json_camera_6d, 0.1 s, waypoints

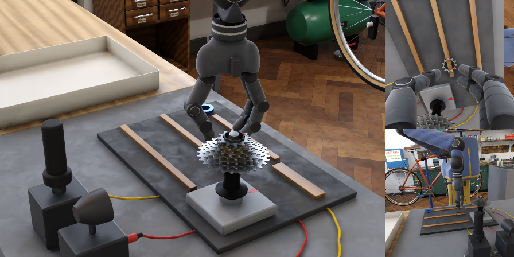R 60 0 1141, -1 88 47, 96 -12 24, 39, tips 0 -32 176, 15 29 178, -15 30 178. Camera 630, 1 -88 -47
{"arm": {"position": [0.060, 0.000, 1.141], "rotation": [-0.267, -0.458, 0.848, 0.964, -0.122, 0.238], "gripper": 0.039, "thumb": [0.000, -0.032, 0.176], "index": [0.015, 0.029, 0.178], "middle": [-0.015, 0.030, 0.178]}}

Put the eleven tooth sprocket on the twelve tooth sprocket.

{"arm": {"position": [0.059, 0.023, 1.158], "rotation": [-0.352, -0.445, 0.823, 0.936, -0.165, 0.311], "gripper": 0.040, "thumb": [0.000, -0.032, 0.176], "index": [0.015, 0.030, 0.178], "middle": [-0.015, 0.031, 0.178]}}
